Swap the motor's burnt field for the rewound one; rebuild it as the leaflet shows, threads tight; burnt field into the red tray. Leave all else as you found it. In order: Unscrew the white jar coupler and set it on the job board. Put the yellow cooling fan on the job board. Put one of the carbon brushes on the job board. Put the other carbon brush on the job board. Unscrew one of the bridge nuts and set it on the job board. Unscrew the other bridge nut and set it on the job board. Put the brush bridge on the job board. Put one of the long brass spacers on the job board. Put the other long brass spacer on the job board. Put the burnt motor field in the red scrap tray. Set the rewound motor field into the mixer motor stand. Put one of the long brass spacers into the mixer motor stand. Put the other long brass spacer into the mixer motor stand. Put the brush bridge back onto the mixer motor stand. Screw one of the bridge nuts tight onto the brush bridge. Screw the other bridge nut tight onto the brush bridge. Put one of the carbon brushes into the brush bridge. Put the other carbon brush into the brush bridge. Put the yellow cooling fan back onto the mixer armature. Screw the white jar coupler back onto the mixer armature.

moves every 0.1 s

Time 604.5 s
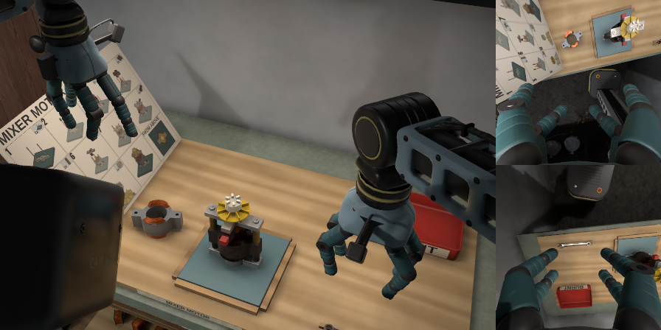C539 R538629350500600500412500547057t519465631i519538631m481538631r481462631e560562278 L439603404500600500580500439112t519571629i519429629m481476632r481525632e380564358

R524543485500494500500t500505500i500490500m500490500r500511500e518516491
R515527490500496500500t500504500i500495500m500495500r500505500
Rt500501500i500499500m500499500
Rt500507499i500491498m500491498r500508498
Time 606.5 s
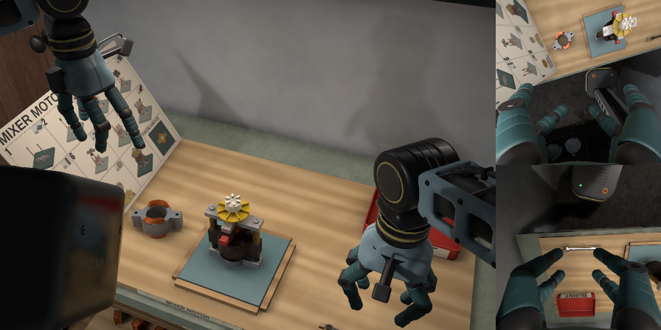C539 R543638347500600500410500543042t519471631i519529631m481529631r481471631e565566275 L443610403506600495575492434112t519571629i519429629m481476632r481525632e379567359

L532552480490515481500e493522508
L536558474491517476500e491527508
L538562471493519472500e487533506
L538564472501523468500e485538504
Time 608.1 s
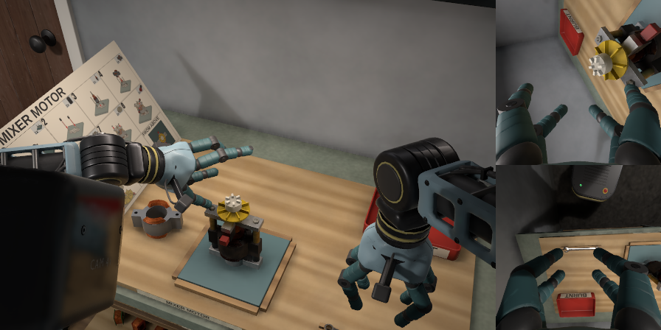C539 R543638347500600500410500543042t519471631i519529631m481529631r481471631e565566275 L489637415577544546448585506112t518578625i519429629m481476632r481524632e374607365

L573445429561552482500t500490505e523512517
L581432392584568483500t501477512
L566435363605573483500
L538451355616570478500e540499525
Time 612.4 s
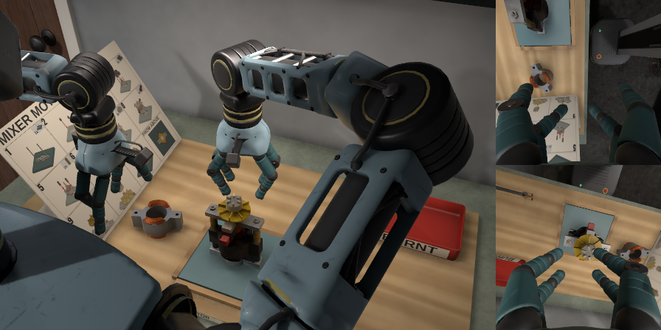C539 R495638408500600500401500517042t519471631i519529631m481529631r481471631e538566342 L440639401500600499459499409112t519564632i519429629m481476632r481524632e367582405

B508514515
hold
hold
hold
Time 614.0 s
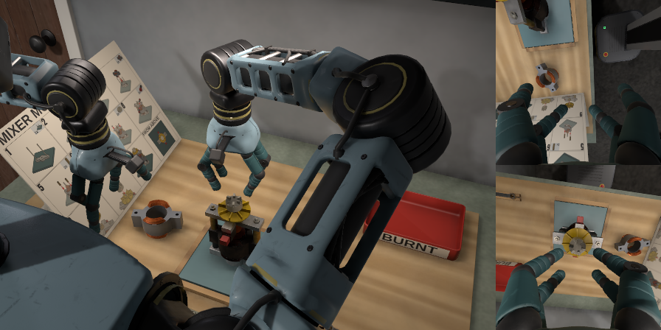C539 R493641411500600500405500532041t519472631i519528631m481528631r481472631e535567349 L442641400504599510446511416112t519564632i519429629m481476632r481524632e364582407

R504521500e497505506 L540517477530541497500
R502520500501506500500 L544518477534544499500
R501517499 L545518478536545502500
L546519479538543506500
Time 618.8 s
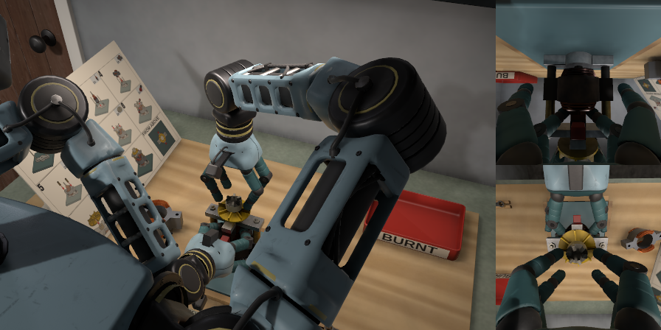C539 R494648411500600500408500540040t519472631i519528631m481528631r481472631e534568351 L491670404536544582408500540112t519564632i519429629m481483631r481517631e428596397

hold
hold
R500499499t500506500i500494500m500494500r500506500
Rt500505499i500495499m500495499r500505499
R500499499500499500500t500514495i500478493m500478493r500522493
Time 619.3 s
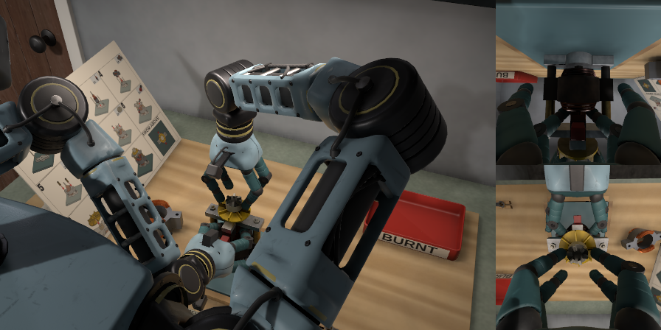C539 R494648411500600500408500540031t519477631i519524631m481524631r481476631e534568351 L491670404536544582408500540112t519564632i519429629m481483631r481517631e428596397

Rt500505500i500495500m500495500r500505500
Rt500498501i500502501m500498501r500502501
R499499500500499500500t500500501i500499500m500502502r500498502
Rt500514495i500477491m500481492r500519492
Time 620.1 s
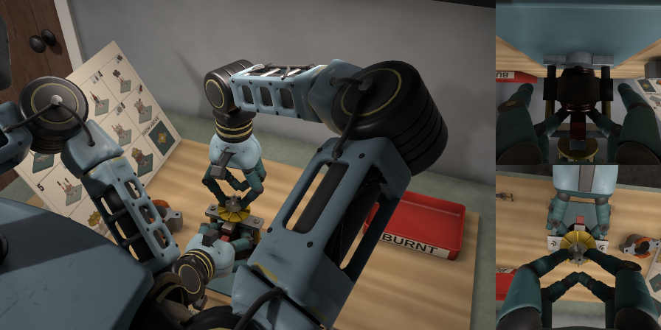C539 R493648411500600500404500527022t519481629i519519630m481505625r481495625e534569351 L491670404536544582408500540112t519564632i519429629m481483631r481517631e428596397

R494500501500470500500i500455468
R492500500500457500500e499507503
R490500499500443500500e500508503
R489499497500432500500e501509503
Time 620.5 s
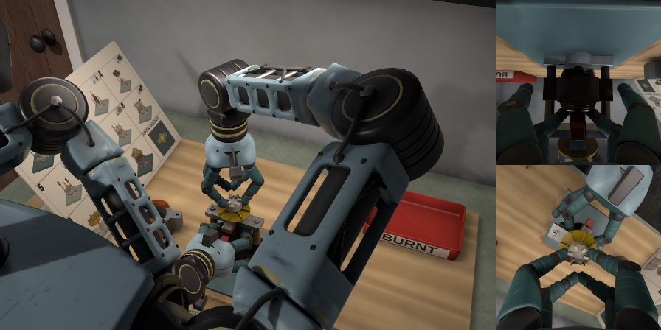C539 R491648411500600500403500476022t519481629i519519630m481505626r481495626e535571352 L491670404536544582408501539112t519564632i519429629m481482632r481516631e428597397

R489499495500428500500e503511503
R490500493500427500500e504509501
R492500491501427500500e506510500
R494500489501427500500e507508498
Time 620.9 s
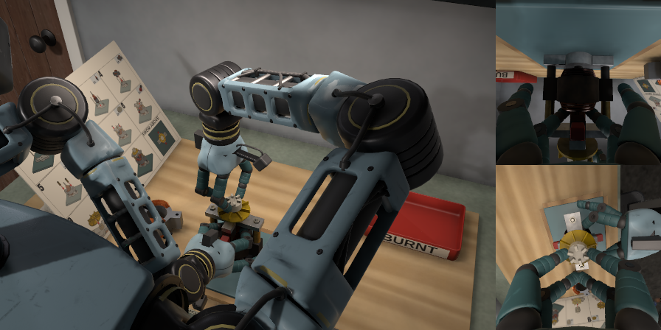C539 R488648409500600500445500416022t519481629i519519630m481505626r481495626e536575352 L491670404536544582408501540112t519564632i519429629m481482632r481516631e428597397

R496500489500427500500e508509498
R499500489500427500500e509510497
R500500489500430500500e509509496 L499504500
R501500491500445500500
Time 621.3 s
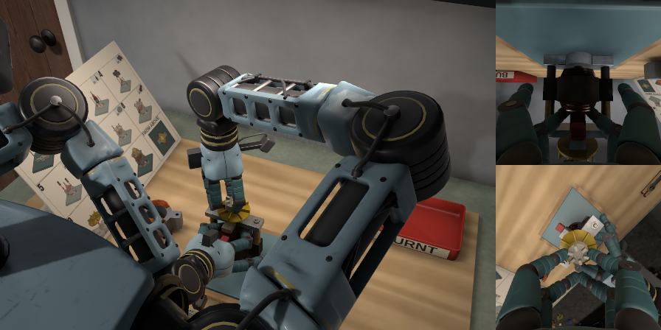C539 R488648405500600500535500406022t519481629i519519630m481505626r481495626e539578351 L491670404536544582408501540112t519564632i519429629m481482632r481516631e428597397

R502500494500461500500
R501500496500474500500
R501500497500479500500
R497500497500481500500t500530485e509533503
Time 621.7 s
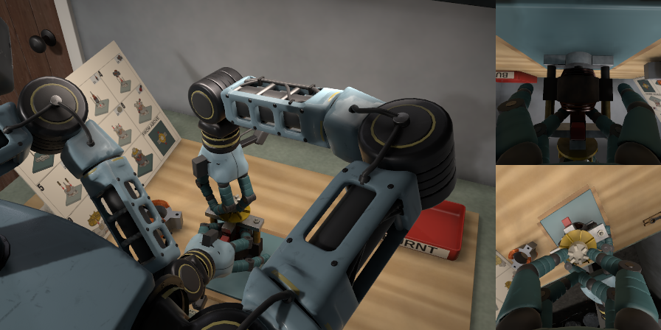C539 R489648404500600500563500423022t519481629i519519630m481505626r481495626e541579350 L491670404536545582408501540112t519564632i519429629m481482632r481516631e428597397

R499500498500487500500e512550503
R501500499e509546503
Rt499528486i500455469m500471478r500529478
hold
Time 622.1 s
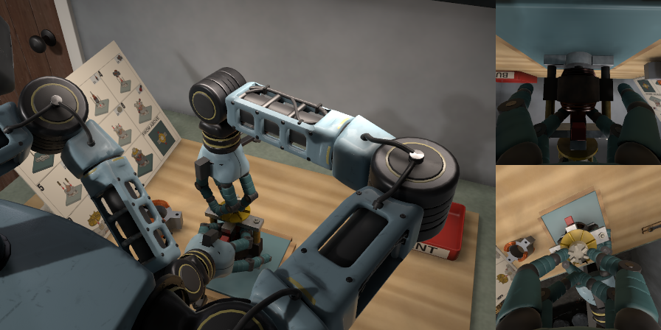C539 R489648403500600500570500428022t519481629i519519630m481505626r481495626e544592351 L491670404536545582408501540112t519564632i519429629m481483631r481517631e428597397

R499501500500500500500
Rt500527487i501456470m500472479r500528479
hold
hold
R500501500500501500500t500517494i500471486m500482489r500518489
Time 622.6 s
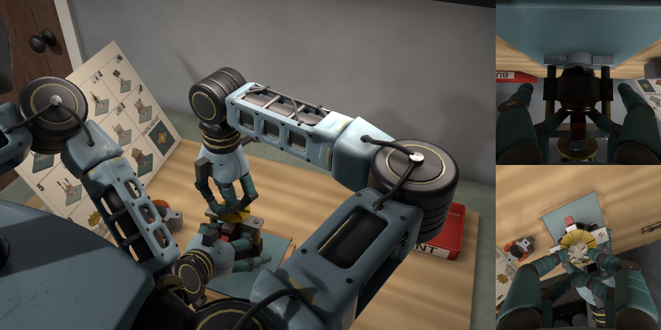C539 R489648403500600500570500428022t519481629i519519630m481505626r481495626e544593351 L491670404536545582408501540112t519564632i519429629m481483631r481517631e428597397

R499502501500505500500t500503499i500495498m500497498r500503498
R498502503500524500500t500498500i500502500m500502500r500498500
R496502507500546500500t500497500i500504500m500503500r500497500
R495501509500562500500t500493500i500507500m500511501r500489501e493496506
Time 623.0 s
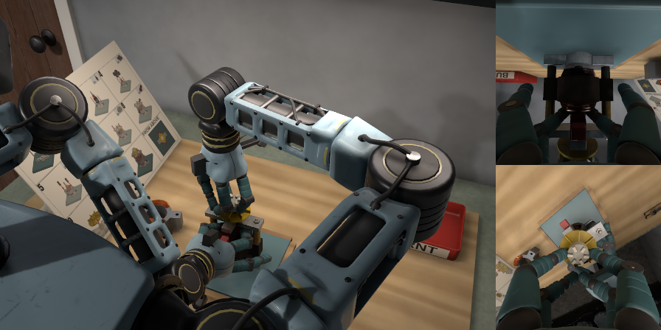C539 R488648405500600500544500410029t519478630i519523630m481508626r481492626e543593351 L491670404536545582408500540112t519564632i519429629m481483631r481517631e428597397

R496501511500569500500t500491500i500508500m500515503r500484503
R499500511500571500500t500494501i500505501m500516504r500484504
R501500511500571500500t500499501i500502500m500512503r500488503
R503500510500571500500m500508502r500492502e496496503
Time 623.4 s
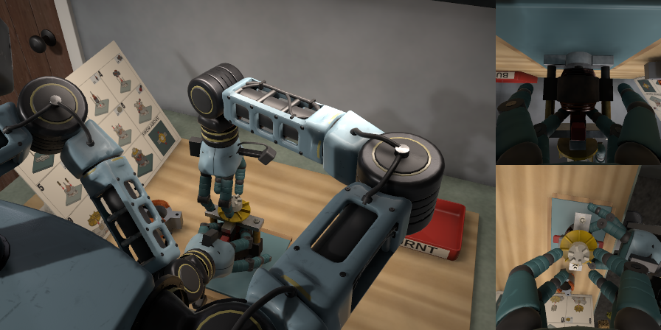C539 R488649408500600500464500407042t519471631i519529631m481524630r481476630e541592353 L491670404536545582408500540112t519564632i519429629m481483631r481517631e428597397

R505500509500572500500i500499500e497495502
R507499508500572500500e499494500
R509499506500572500500
R510499504500572500500
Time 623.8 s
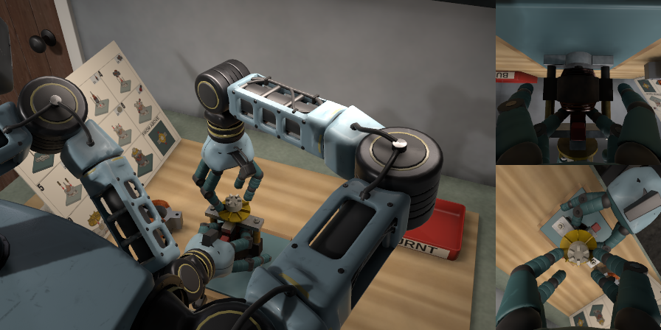C539 R491648411500600500406500465040t519472631i519528631m481527631r481473631e541591354 L491670404536545582408500540112t519564632i519429629m481483631r481517631e428596397

R511500502500572500500m500501500r500499500
R511500500500571500500e505497495
R511500497500571500500e505496495
R509500495500571500500e506494493
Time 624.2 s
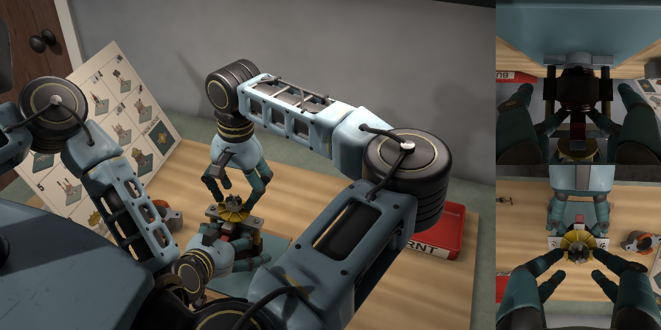C539 R495648411500600500411500545040t519472631i519528631m481528631r481472631e542590352 L491670404536545582408500540112t519564632i519429629m481483631r481517631e428596397

R508500493500572500500e506495493
R507500491500572500500e506496493
R505499490500572500500e506494492
R503500488499572500500
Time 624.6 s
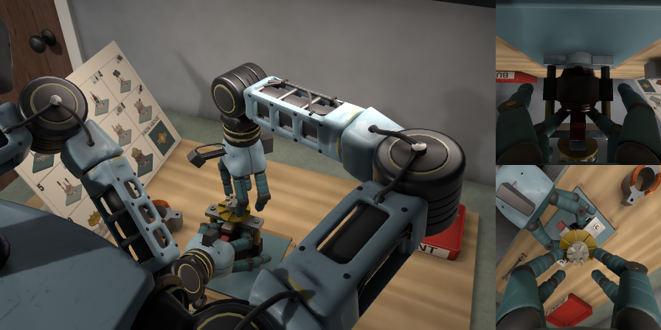C539 R497648408500600500464500593040t519472631i519528631m481528631r481472631e545588349 L491670404536545582408500540112t519564632i519429629m481483631r481517631e428596397

R500500488500572500500
R497500489500571500500
R496500490500571500500e502494496
R494500490500572500500e500492498
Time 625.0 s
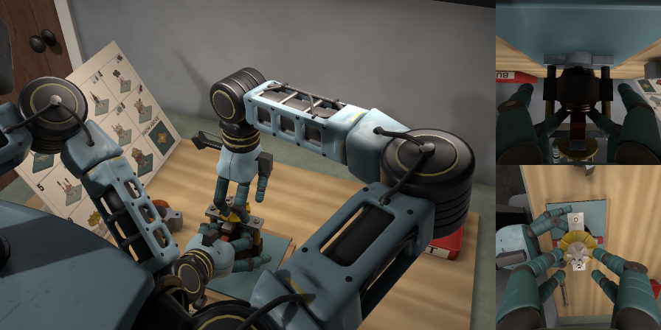C539 R496649404500600500554500584040t519472631i519528631m481528631r481472631e546587347 L491670404536545582408500540112t519564632i519429629m481483631r481517631e428597397

R492500491500572500500e499492499
R489499493500572500500e497493501
R488500496500572501500e495493503
R488500498500572500500e493492505
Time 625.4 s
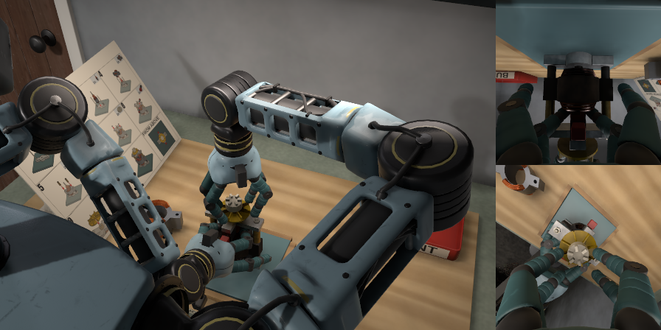C539 R493648402500600500599500516040t519472631i519528631m481528631r481472631e545584347 L491670404536545582408500540112t519564632i519429629m481483631r481517631e428597397

R489500500500568500500e493493505
R492500500500548500500
R495499500500526500500
hold
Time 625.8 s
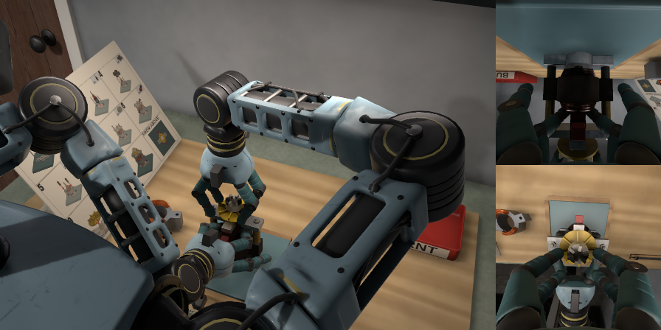C539 R491648402500600500593500464040t519472631i519528631m481528631r481472631e544582348 L491670404536545582408500540112t519564632i519429629m481483631r481517631e428597397

hold
hold
hold
Rt500511500i500489500m500489500r500511500
Rt500503499i500495499m500495499r500505499
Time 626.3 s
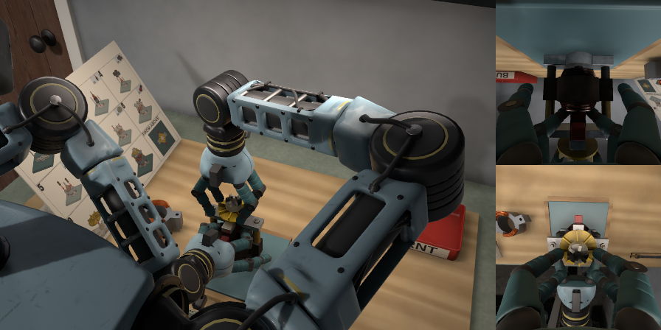C539 R491648402500600500593500463039t519472631i519528631m481528631r481472631e543582349 L491670404536545582408500540112t519564632i519429629m481483631r481517631e428597397

Rt500503500i500497500m500497500r500503500
R500500500500499500500i500495500m500496500r500504500
Rt500499501i500496501
Ri500496500
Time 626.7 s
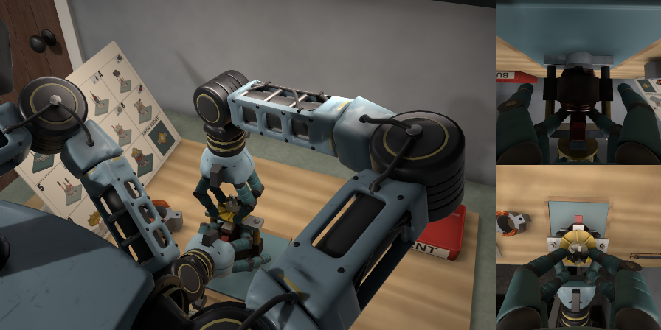C539 R491648402500600500593500464028t519477631i519521631m481520631r481480631e544582348 L491670404536545582408500540112t519564632i519429629m481483631r481517631e428597397

R499500500500499500500t500503499i500497499m500498499r500502499
R499500500500495500500t500508498i500489496m500491497r500509497
R503500500500476500500t500513496i500482493m500485494r500515494
R506500499500454500500t500512496i500480492m500484494r500516494
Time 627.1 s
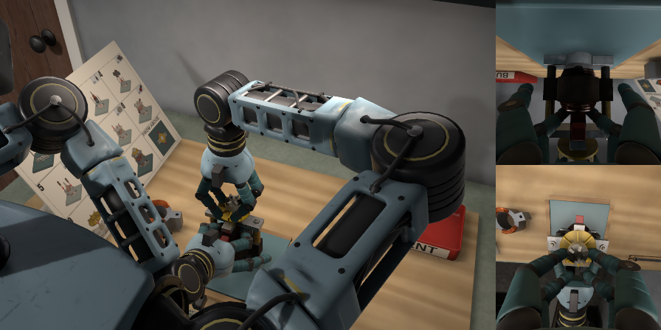C539 R491648402500600500596500472025t519479631i519520631m481512628r481488628e544583348 L491670404536545582408500540112t519564632i519429629m481483631r481517631e428597397

R509499500500437500500t500513496i500479492m500488495r500512495e506506496
R510499502500430500500i500479492m500494498r500507498e506507496
R510499505500427500500e504507498
R509499507500425500500e502507500
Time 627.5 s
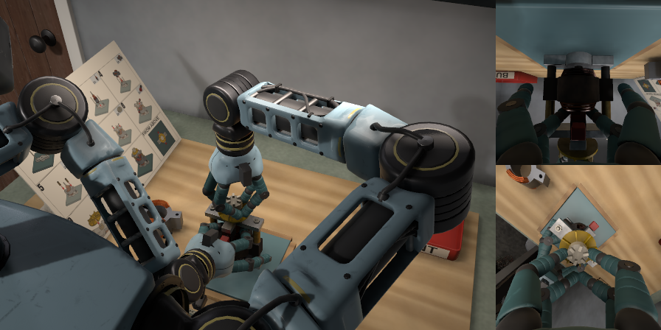C539 R495648403500600500589500546024t519479630i519519631m481506627r481494627e546585347 L491670404536545582408500540112t519564632i519429629m481483631r481517631e428596397

R507499509500425500500e500506502
R505499510500425500500e498506504
R503499511500425500500e497506505
R501500511500425500500e495506507
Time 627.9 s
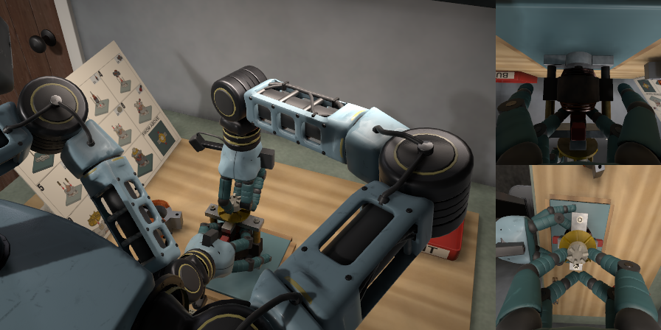C539 R497648406500600500522500598024t519479631i519519631m481507627r481494627e546587348 L491670404536545582408500540112t519564632i519429629m481483631r481517631e428596397

R498500511500425500500e494506508
R496499511500425500500e493504508
R493499510500425500500e492505509
R491499508500425500500e492505509
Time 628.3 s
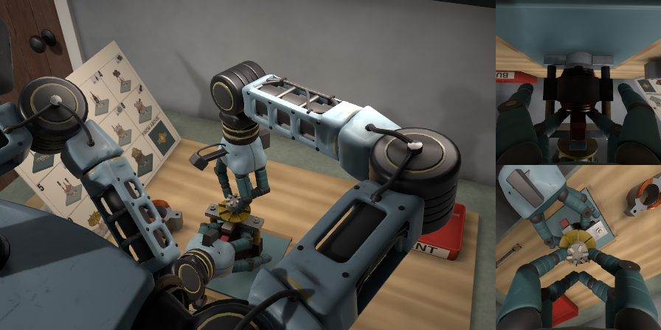C539 R496648409500600500448500586024t519479631i519519631m481507627r481494627e544589350 L491670404536545582408500540112t519564632i519429629m481483631r481517631e428597397

R490499506500425500500e493505508
R489499504501425500500e493505508
R488499502501425500500e494503506
R488499499500425500500e495503505
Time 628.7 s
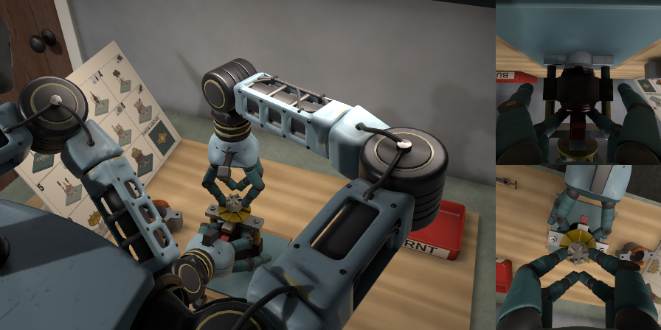C539 R493648411500600500401500515024t519479631i519520631m481507627r481494627e541590353 L491670404536545582408500540112t519564632i519429629m481483631r481517631e428596397

R488499497500425500500e496503504
R489500494500425500500e498502502
R491500492500425500500
R493499490500425500500
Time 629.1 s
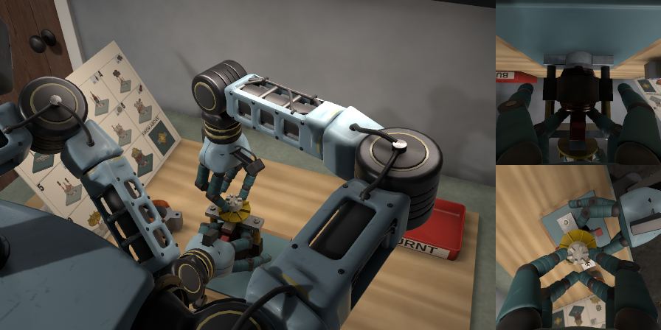C539 R489648410500600500432500426024t519479631i519520631m481507627r481494627e541591354 L491670404536545582408500540112t519564632i519429629m481483631r481517631e428597397

R495499489500425500500
R497499489500425500500e505503496
R500499489500425500500e506502495
R502499489500429500500e507502494
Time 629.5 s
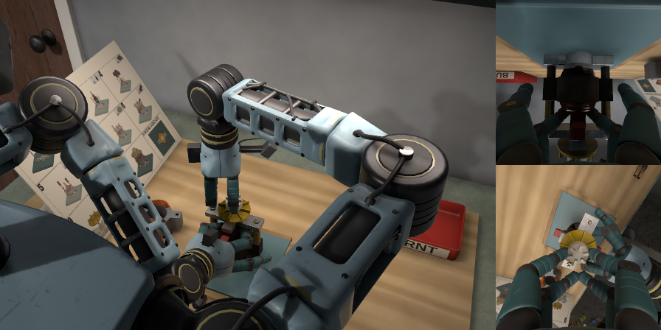C539 R488648406500600500513500401024t519479631i519520631m481507627r481494627e542593353 L491670404536545582408500540112t519564632i519429629m481483631r481517631e428596397

R502500492500449500500e504500496
R501500496500472500500e502500498
hold
hold
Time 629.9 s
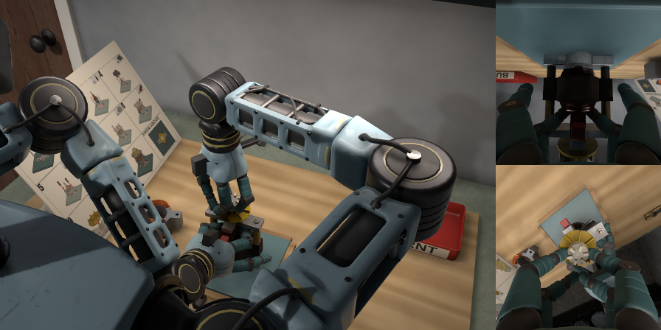C539 R488648404499600500555500416024t519479631i519520631m481507627r481494627e544593351 L491670404536545582408500540112t519564632i519429629m481483631r481517631e428596397

hold
hold
Rt500506499i500489497m500497499r500503499
R499499501500505500500t500499500i500499500m500501500r500501500
R498499504500525500500t500498500i500502500m500502500r500498500
